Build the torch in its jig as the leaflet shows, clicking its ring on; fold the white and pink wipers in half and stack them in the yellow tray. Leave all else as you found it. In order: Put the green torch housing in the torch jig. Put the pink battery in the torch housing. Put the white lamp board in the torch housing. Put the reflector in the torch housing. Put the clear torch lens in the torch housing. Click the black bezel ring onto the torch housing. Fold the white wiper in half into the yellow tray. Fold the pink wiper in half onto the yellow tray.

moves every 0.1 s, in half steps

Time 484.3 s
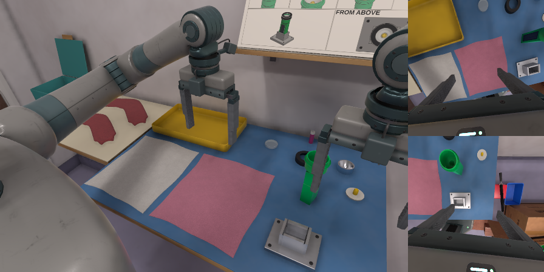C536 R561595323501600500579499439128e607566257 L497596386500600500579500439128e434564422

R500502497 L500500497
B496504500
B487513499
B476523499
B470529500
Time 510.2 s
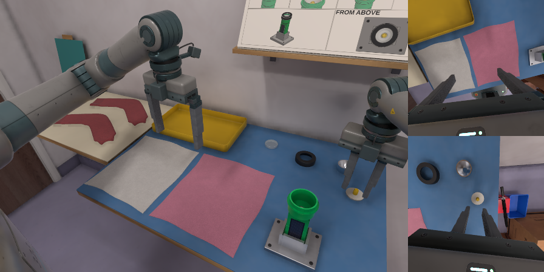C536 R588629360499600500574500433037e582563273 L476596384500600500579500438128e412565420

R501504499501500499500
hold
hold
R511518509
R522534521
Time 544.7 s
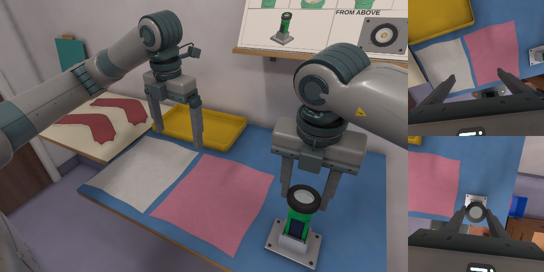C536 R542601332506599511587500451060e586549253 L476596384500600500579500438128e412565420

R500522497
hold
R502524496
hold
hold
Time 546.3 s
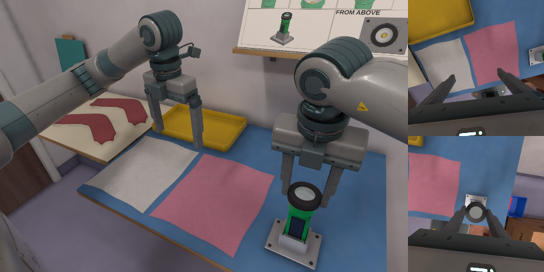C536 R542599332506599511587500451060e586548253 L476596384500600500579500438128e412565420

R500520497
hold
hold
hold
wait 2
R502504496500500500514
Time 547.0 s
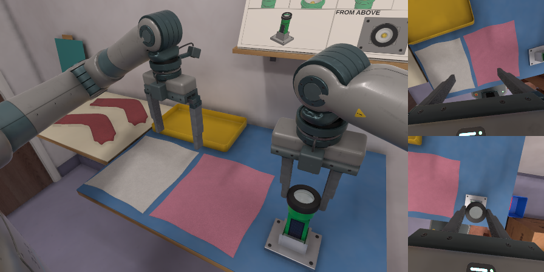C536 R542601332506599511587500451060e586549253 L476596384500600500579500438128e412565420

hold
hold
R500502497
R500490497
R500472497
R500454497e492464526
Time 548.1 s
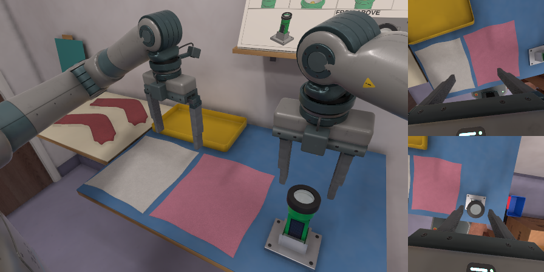C536 R542592332506599511587500451074e585544253 L476596384500600500579500438128e412565420

R501500499
hold
R496502501500504500500 L499502499500502500500
R474506519499518501500 L483510508500512500500e448496512
R444510540500534503497 L465520518500526500486e423490516
R413514562498548504500 L446528530500538500500e391480520
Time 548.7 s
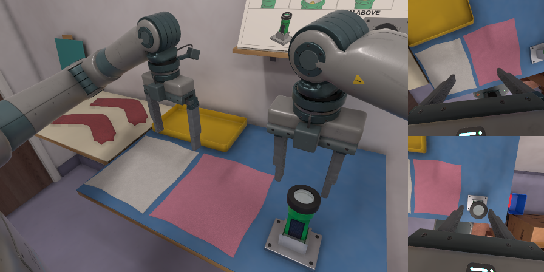C536 R538592335506599510583500444071e584543258 L474597385500600500575500434115e408564421

R396518576498558504500 L436536536500546500478e376474518
R387520581497562506500 L429538540500552500500e368466512
R385520582498566504497 L424540542500556500500e361470507
R384520583500566506500 L423542543500558500500e363472500
R383520585500566506500 L421542544500560500479e361488496
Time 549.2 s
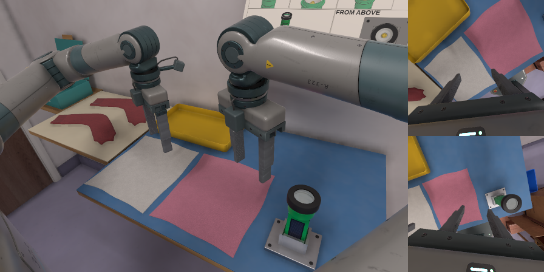C536 R516595352507600505551501414068e574538287 L459605394500600500547500412093e386557423

R381520583500566506500 L420544546500560500500e367506491
R381520583500568506497 L420542546500560500492
R381522583500568506500 L421544544500560500500
R384526583500568506500 L421542544500560500500
R385534582500568506500 L421544544501560501500
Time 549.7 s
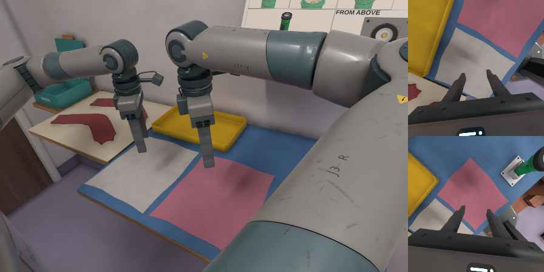C536 R492600369505600500506500400065e557536313 L443614404500600500506499400064e364560421

R387546581500568506500 L420542546501560501500
R394562577503562506500 L420544546503560500500
R403578572504554504500 L421544544501558499500
R412594566504546504500 L430546539500554500500
R421604558504542504500 L440548532501546501500
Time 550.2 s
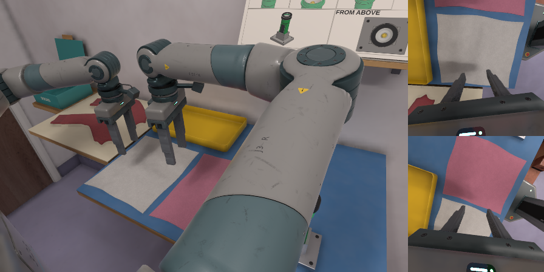C536 R471612385502600498465499406065e538542330 L427623413500600500466500406064e345564416

R435606548504536504500 L453550526501538501500
R453604534503528503500 L464552519501528501500
R471594521504518502500 L477550513500518500500
R485580511 L487548506
R494552503 L494534503
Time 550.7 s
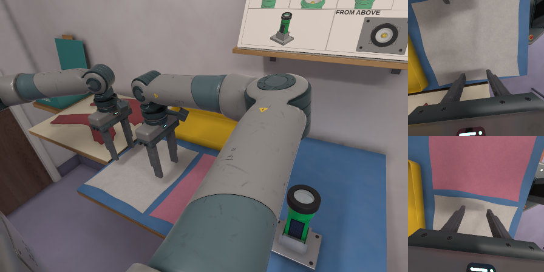C536 R461632393500600500448500414065e529555337 L420633418500600500448500414064e338568412

R499528499
R500510497500500500500 L500506497
R500504497
hold
hold
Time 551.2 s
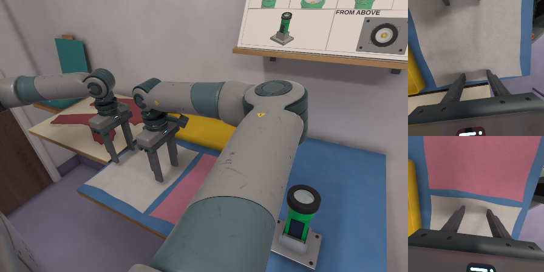C536 R461635393500600500448500415065e528557338 L419635418500600500448500415064e337568412

hold
hold
L503500494
hold
L503500494
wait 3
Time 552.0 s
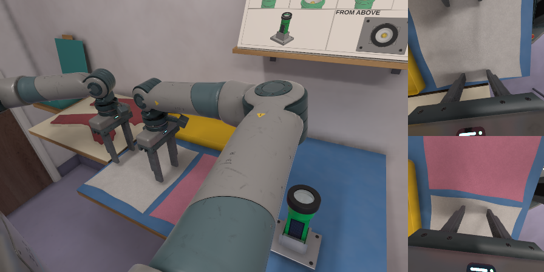C536 R461635393500600500448500415065e528557338 L420635418500600500448500415064e338568412

R499512496501498501500 L497512497501498499500
R496522496 L493522495
R496528496 L493526495
R496526496 L496524496501498501500
R499518496 L499516499
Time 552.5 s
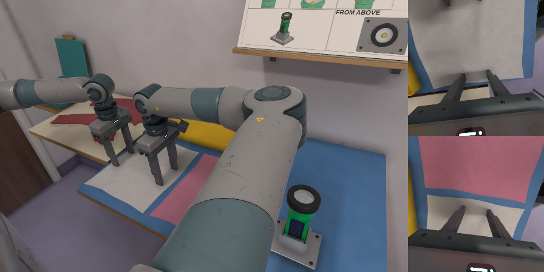C536 R460639393500600500449500414065e528559338 L419639418500600500449500414064e336570411

hold
R502506496500498500497 L500504497500500500500
R500506497500498500496
R500506497500500500496 L500504497500500500496
hold
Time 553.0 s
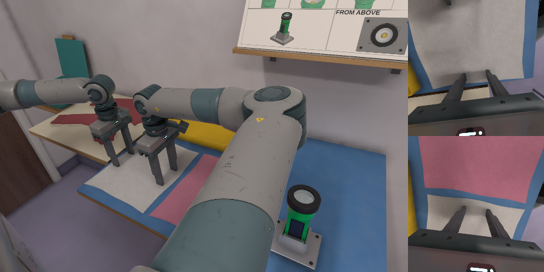C536 R460639393500600500449500414061e528559338 L419639418500600500449500414060e337570411

L501504499
hold
R500506497500500500495 L501504499500500500495
hold
hold
hold
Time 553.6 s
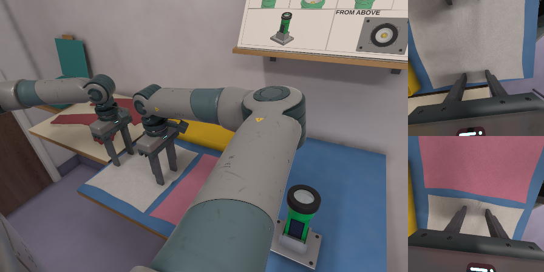C536 R460639393500600500449500414057e528559338 L419639418500600500449500414056e337570411

R500506497500500500492 L500504497500500500493
hold
hold
hold
R502506496501500501490 L500504497500500500490
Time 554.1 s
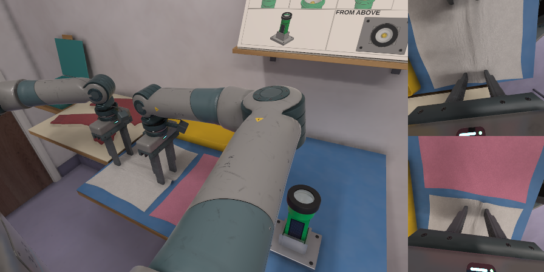C536 R460639393500600500449500414041e528559338 L419639418500600500449500414041e337570411

hold
hold
hold
hold
R501506499500500500490 L501504499500500500490
R501506499500500500490 L501504499500500500490
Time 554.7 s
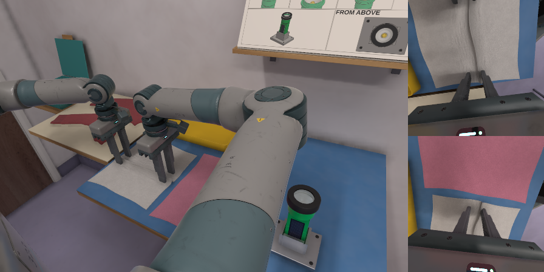C536 R460639393500600501449500414032e528559338 L419639418500600500449500414031e337570411

R501506499500500500497 L503504497500500500497
hold
hold
hold
R502506496500500500490 L500504497500500500490
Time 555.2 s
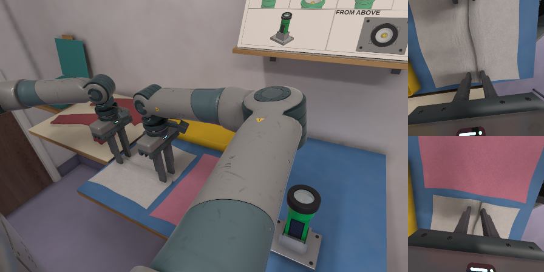C536 R460639393500600500449500414021e528559338 L419639418500600501449500414020e337570411

hold
R502506496500500500497
hold
R501506499500500500490 L500502497500500500490
hold
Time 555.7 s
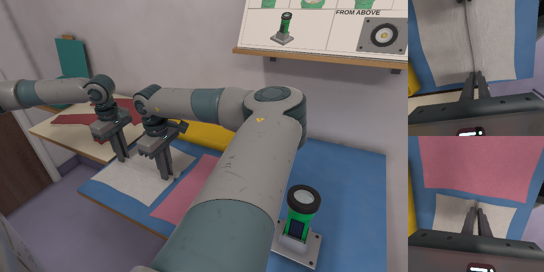C536 R460639393500600500449500414011e528559338 L419639418500600501449500414010e337570411

R503504497
L501502499500500500497
R503504497500500500495 L501502499500500500495
R503504497500500500495
R502504496
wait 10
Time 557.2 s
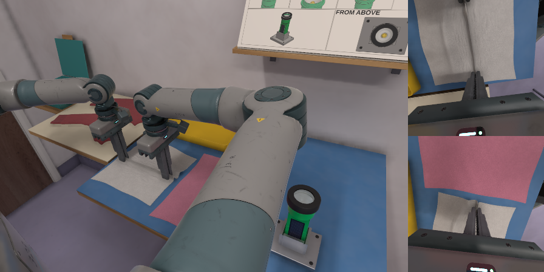C536 R460639393499600500449500414004e528559338 L419639418500600500449500414003e337570411

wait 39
L501500499
hold
hold
R502498496501500499500 L502496496501500499500e485490492
R504472499504500496500e477472510 L503470497506500497500
R506440500509500495500 L504438502509500495500
R507406505515500492500 L506406503515500492500
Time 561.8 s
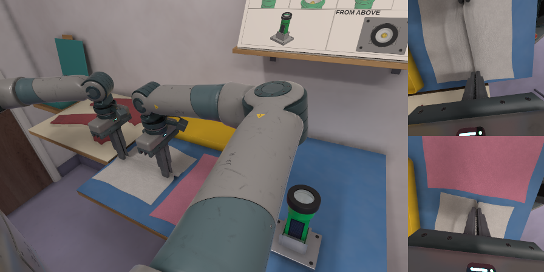C536 R461637393501600502449502414004e528556338 L419637418501600502449502414003e336568411

R507388505516500491500 L507388505516500491500
R510378505518500490500 L510378505518500490500
R514376509519500488500 L514376509519500488500e479460489
R523380522520500487500 L523380520522500488500e488462492
R538388539522500486500 L536388537523500487500e499466499
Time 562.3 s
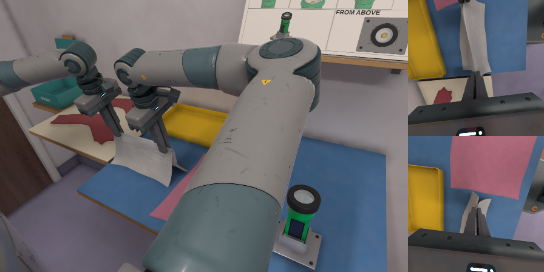C536 R462614395507599514449515415004e529538335 L421614420508599514450516415003e335560411

R559410562525500486500 L558410561525500486500e514474506
R577434585526498484500 L575432583526498484500e525488513
R590458599526498484500 L589456598528498486500e539500519
R595474605526498484500 L594472604528498486500e542508519
R598482608526500484500 L597482607526500487500e544510519
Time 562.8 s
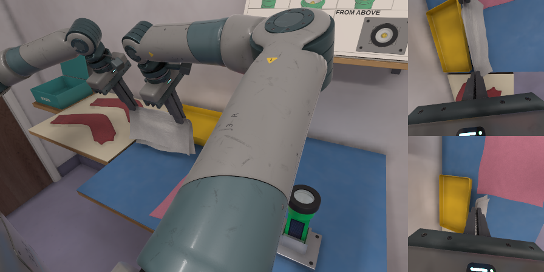C536 R477598413518593531453536419004e530530332 L436598437518593532453537420003e344556415

R598486608526500484500 L598486608526500484500
R599488610528500486500 L597488610526500484500
R597492610528498486500 L595490611526498484500
R592496611525498486500 L589496611525498486500
R587502610522498488500 L584502610522500488500
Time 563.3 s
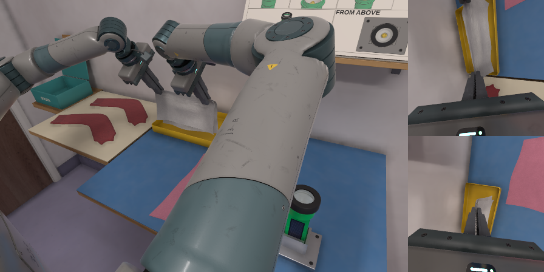C536 R497596435526584547458554427004e531533332 L455595459527584547458554427003e358558420

R577508611519500488500 L577510611519500491500e546518512
R571516611516500491500 L571516611517500492500
R566528605 L565526608513500494500
R560538599507500496500 L559538601
R535558557 L535558563
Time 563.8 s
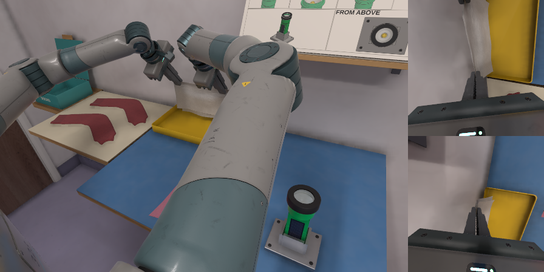C536 R512599458531579553461562432004e522543339 L470599481531578554461562432003e371561422

R504580504 L505578509
R474588451 L474588453
R455586414 L453588416
R445584401 L445586401e408540478
R447588402 L448588404e415536477
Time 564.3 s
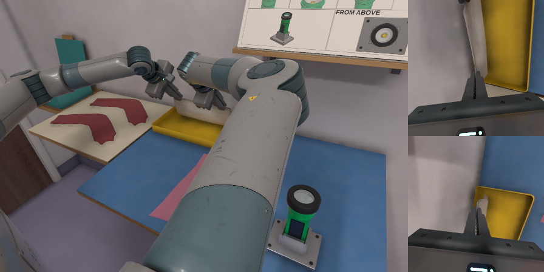C536 R508615451531577555461563433004e527548337 L466615475531577555462564433003e364569421

R453590416 L455588417
R461588427 L462586429
R469576442 L470576443
R478562455 L477562456
R486544470 L486542470
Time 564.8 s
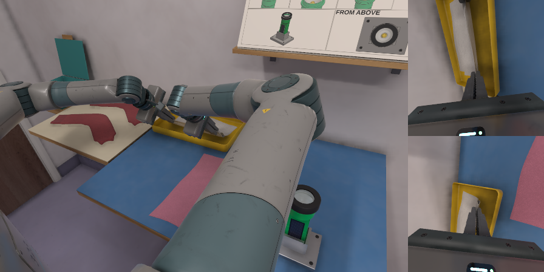C536 R500631438531577555461563433004e532554335 L458631462531577555461564433003e354576418

hold
L498512491
hold
hold
L500500497
L501496499
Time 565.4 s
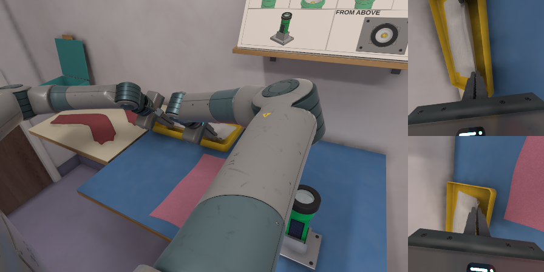C536 R499634436531578555461563433004e532556335 L457634460531577555461563433003e353577417

L505488506
L509476510500500500528
L507466507
L502456496500500500540
L491444478500500500517
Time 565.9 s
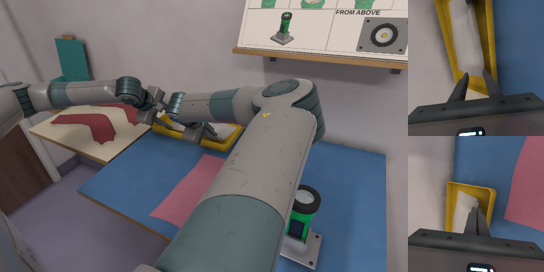C536 R499634436531578555461563433004e532556335 L458629462531578555461563433047e354575418

L486442472494500503500
L494454487478500514500
L507472510459500523486
L521490529446500530500
L526504538440500532481
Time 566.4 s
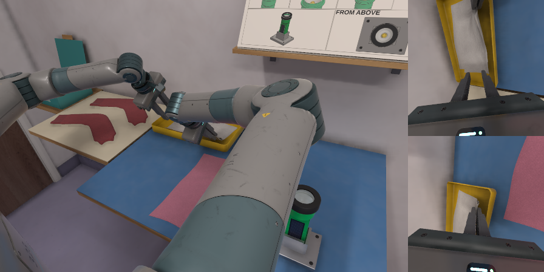C536 R499634436531578555461563433004e532556335 L457621462522589540456546423034e361569420

L527522535442500531500
L523542531446500530500e625490513
L517558522455500525500e617508507
L513564518465500521500e603516501
L508552509478500514500
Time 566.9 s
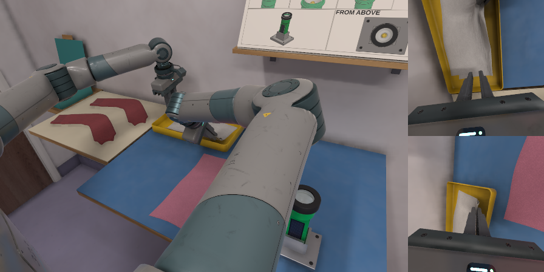C536 R499634436531578555461563433004e532556335 L462629468503600505450506413018e387567423

L503532503488500508497
hold
hold
hold
hold
hold
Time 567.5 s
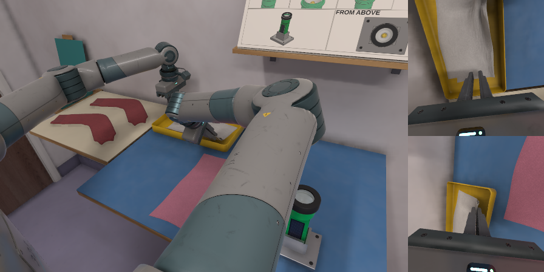C536 R499634436531578555461563433004e532556335 L462633469500600499450499413015e392568423

hold
L502500496
L502502496
L507510496
L513518496
L514524498503500500500
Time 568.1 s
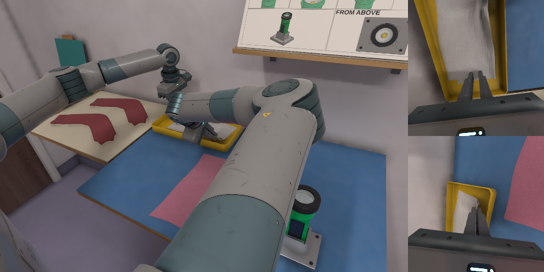C536 R499634436531578555461563433004e532556335 L463635469500600500450500413015e393569423

L510522496
L504516496
hold
hold
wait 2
L500502497
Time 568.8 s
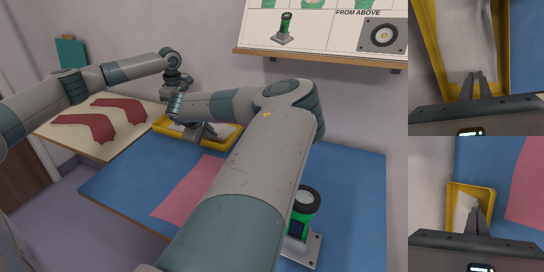C536 R499634436531578555461563433004e532556335 L464638469500600501450501413015e394570422

L500504497
L499504496
L496502493
L493500490
L491500490
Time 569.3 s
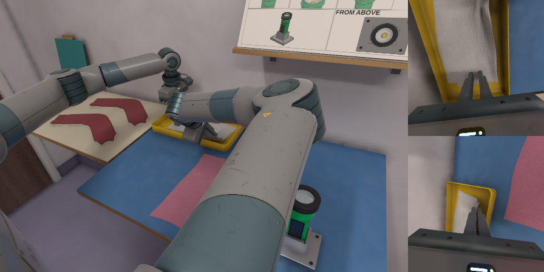C536 R499634436531578555461563433004e532556335 L463638468500600501450501413015e393571422

L491500490
L491500490
hold
hold
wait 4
L499502496
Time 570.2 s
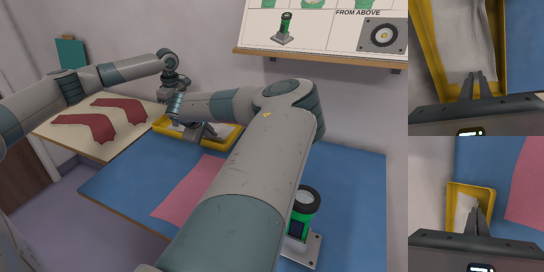C536 R499634436531578555461563433004e532556335 L462638467500600501450501413015e390571423

hold
hold
hold
R504492504 L499490499
R509482510500500500524 L499478499500500500504
R508472512 L499466496
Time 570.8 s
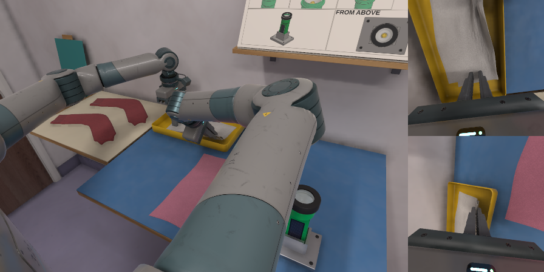C536 R500633437531578555461563433011e532555335 L462637467500600501450501413018e390570423

R505466506500500500537 L498458491500500500517
R498454489 L494450484
R489444473 L488442475500500500509
R482428462 L482434462
R481418464 L473432449500500500504e448472502
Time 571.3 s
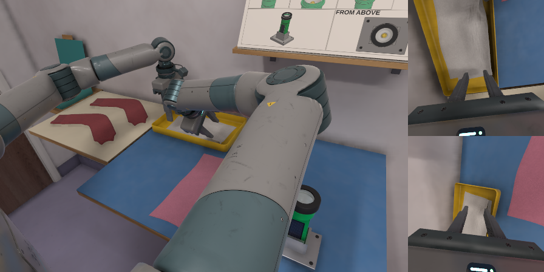C536 R499623435531578555461563433048e534549334 L460627464500600501450501413044e387566423

R485416468 L470438443
R488424475 L472448445
R494448484500500500500 L479466459
hold
hold
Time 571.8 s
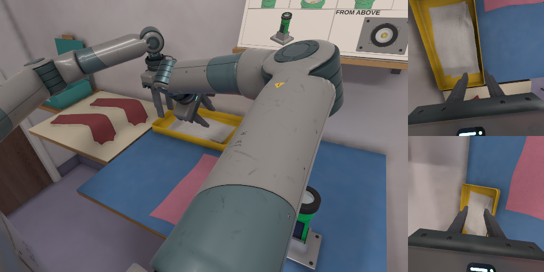C536 R496610431531578555461563433048e535540332 L455617456500600501450501413048e379562423

hold
hold
hold
hold
R510508467493500504504 L510504467500500500503
R522518435485500508509 L522508435500500500508
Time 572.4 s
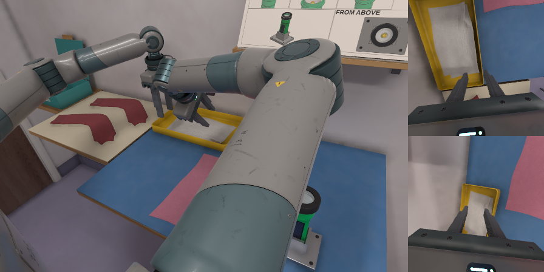C536 R496610430531578554461562432049e535540331 L455617455500600501450501413051e379562423

R536526400478502514500e545498470 L533512400
R543530378472502517505e559500458 L541514379499502501505
R548534365468502518500e563502451 L545518368
R547536361466502520500e563506448 L545520365497502500503
R547536358466502520500 L545520362
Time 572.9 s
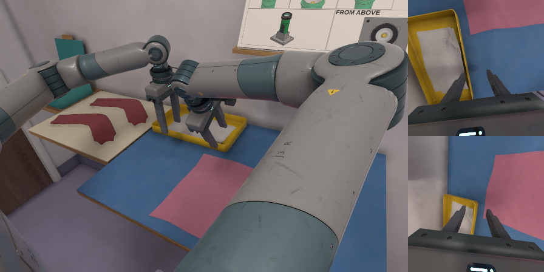C536 R504615407522589539455545423062e550539320 L463620432500600501450501414064e382565423

R545536356466502520500 L545518362
R545536356465502521500 L545518359497502500500e537516499
R548534357464502519503 L545520362e544516498
R548534357464502519500 L545520362e551514497
R545536359466502520500 L544522363499502501500
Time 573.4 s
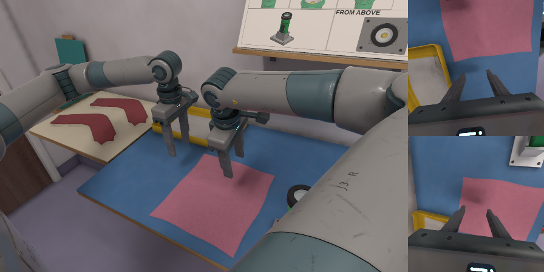C536 R513621382511598519450522417065e565542304 L471623407500600500449500414064e393567423

R539544373468502518500 L540530377
R532552395474500516500 L533540397
R522560429482500510500 L522552429
R513562458 L511558458
R505546479 L505546479
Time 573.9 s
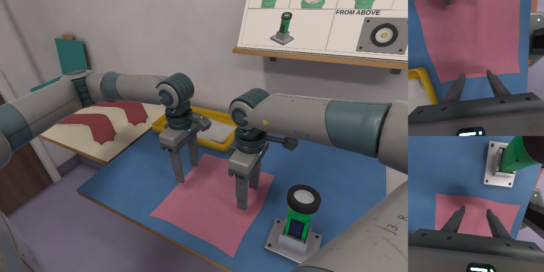C536 R519632360500600501448501415065e574550293 L478632386499600500448500414064e405573421

R502526490497500500500 L502526490499502499500
R500510494 L500510494
hold
hold
L501500499
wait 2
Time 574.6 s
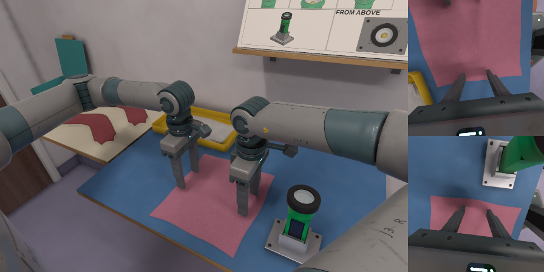C536 R520635359500600500448500415065e574552293 L478635385500600499448499415064e404575420

L501500499
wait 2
R500512500 L500514497500498500500
R500522500500498500500 L497524497501496499500
R500528500e487510525 L497530497
R500524500e489504521 L497528497
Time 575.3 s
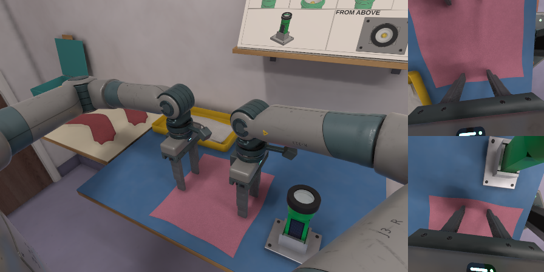C536 R520638360500600500448500414065e574553293 L478638385500600500449500414064e404576420

R501516499
hold
R501506499500500500497
hold
R501506499500500500490
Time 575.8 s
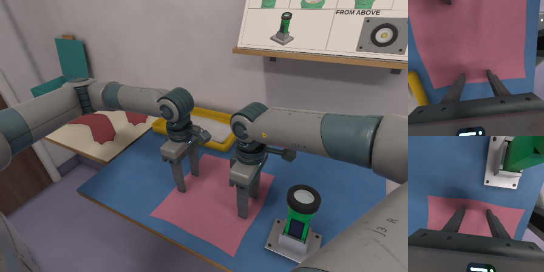C536 R520639360500600500449500414063e573553294 L478639385501600500449500414064e404578420

R500506497501500501497 L500506497501500501495
hold
hold
hold
R500506497499500501497 L501506499500500500495
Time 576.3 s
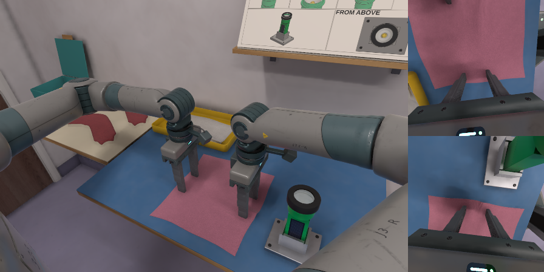C536 R520639360500600500449500414059e573553293 L478639385500600500449500414060e404578420

hold
hold
hold
R500506497500500500493 L501506499500500500493
hold
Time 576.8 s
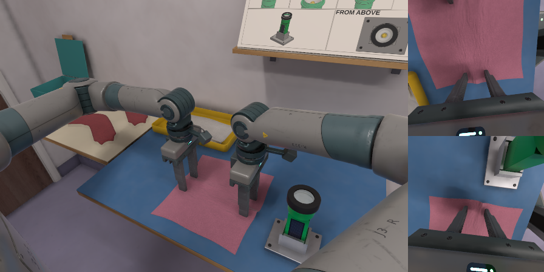C536 R520639360500600500449500414050e573553294 L478639385500600500449500414050e404578420

R500506494500500500490 L500506497500500500490
hold
R502506496500500500490 L500506497500500500490
R500506497500500500490 L500506497500500500490
R500506497500500500497 L500506497500500500496
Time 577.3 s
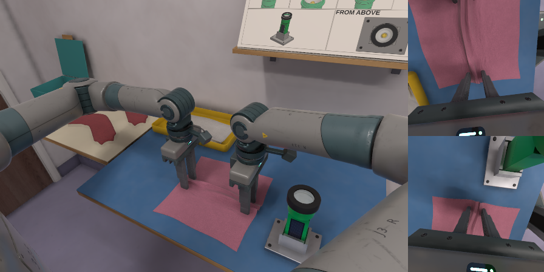C536 R519639360500600500449500414032e573553294 L478639385500600500449500414032e404578420

hold
R500506497500500500490 L501506499500498500490
L501504499
R500506497500500500497
L501504499500500500497
